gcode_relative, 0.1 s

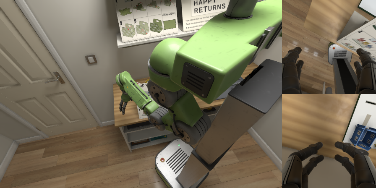R 577 -360 126, 9 -5 -99, 16 99 -3, 28, tips 19 -22 146, 18 22 146, -18 22 147, -18 -21 147. L 404 219 219, 0 0 -100, 0 -100 0, 126, tips 18 74 147, 18 -74 147, -18 -74 147, -18 74 147. Base. Camera -130 440 932, 59 -35 -73, -60 -79 -10

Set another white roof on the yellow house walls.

T1 G91 G1 X-11.8 Y-20.0 Z-0.9 A0.3 B0.0 C2.0 S28.0
